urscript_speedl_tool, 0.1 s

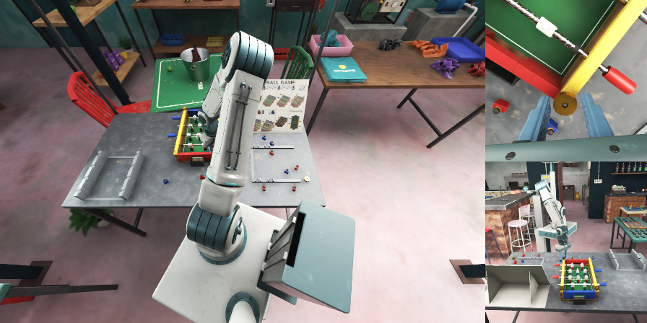R -140 709 556, -1 100 0, 75 1 67, 37. Base. Head -67 56. Camera 812, 0 83 56, 100 0 0

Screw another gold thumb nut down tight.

speedl(in_tool([0.006, -0.002, -0.002, -0.02, 0.06, -2.15]), a=5)
rq_move(169)
set_base([0.000, 0.000, 0.00])
set_head([0.00, 0.00])
